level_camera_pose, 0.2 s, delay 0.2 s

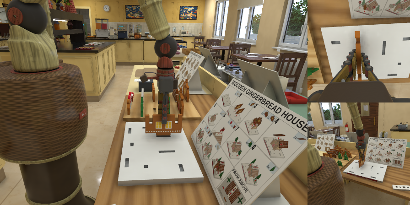R 45 341 725, 0 100 0, 6 0 -100, 11. Base. Camera 445, 0 35 94, 100 -1 0
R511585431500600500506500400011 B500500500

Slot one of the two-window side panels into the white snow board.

R512587432500600501507500400000
